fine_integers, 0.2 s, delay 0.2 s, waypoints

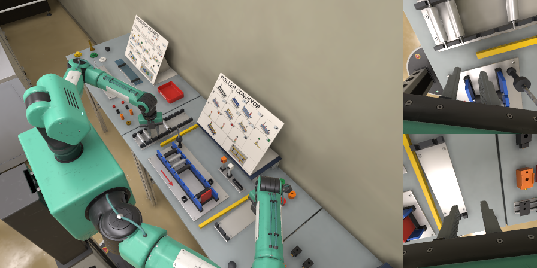R 517 -378 179, -1 -1 -100, -8 -100 1, 36. L 425 275 121, 0 0 -100, 89 -46 0, 31. Base. Camera 79 -618 1217, 37 52 -77, 80 -60 -1
51717,-37782,17878,31304,-1294,-198,3593,42547,27520,12132,26770,16362,-12,3079,0,0,0

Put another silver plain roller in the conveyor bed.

51716,-37773,17873,31297,-1294,-198,3593,41947,35246,9693,22669,21725,-59,3079,-25,41,-2
